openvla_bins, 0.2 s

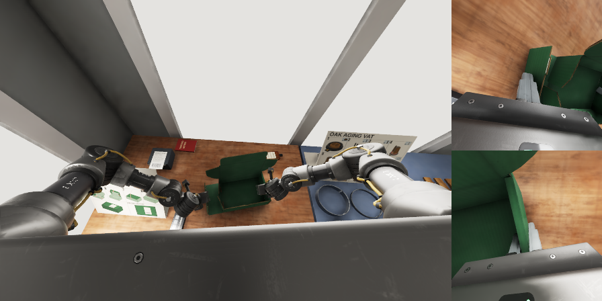R 207 206 852, -4 21 98, 98 -16 8, 10. L -117 236 792, 16 14 98, 95 -29 -12, 0. Base. Camera 848, 0 -54 -84

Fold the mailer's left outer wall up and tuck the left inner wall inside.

128 128 128 128 128 128 17 138 120 117 128 123 131 0 128 128 128
